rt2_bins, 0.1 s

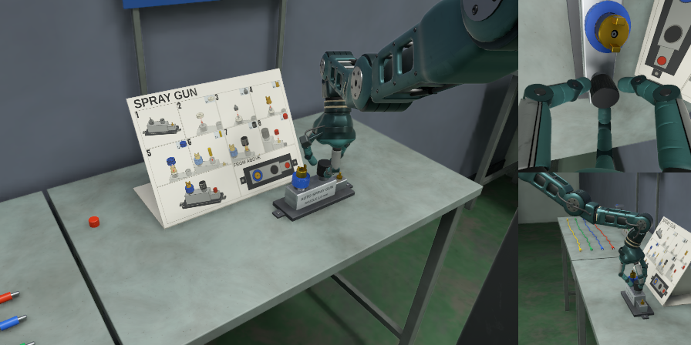R 605 -42 952, 24 -1 -97, 97 -4 24, 40, tips 0 -29 152, 24 14 152, -24 14 152. Base. Camera -253 303 1498, 83 -17 -54, -18 -98 4

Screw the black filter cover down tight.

0 128 128 128 127 128 169 182 128 128 128 128 129 128 128 128 128 128 128 128
